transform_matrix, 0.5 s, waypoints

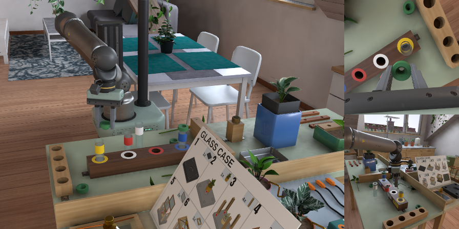R 524 -157 165, 8 -4 -100, -46 -89 0, 35. Camera 1649 -369 711, -85 34 -41, 35 93 4
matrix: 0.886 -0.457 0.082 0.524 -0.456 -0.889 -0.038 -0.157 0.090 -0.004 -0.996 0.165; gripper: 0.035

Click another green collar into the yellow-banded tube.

matrix: 0.819 -0.569 0.074 0.509 -0.567 -0.822 -0.050 -0.157 0.089 -0.001 -0.996 0.155; gripper: 0.025
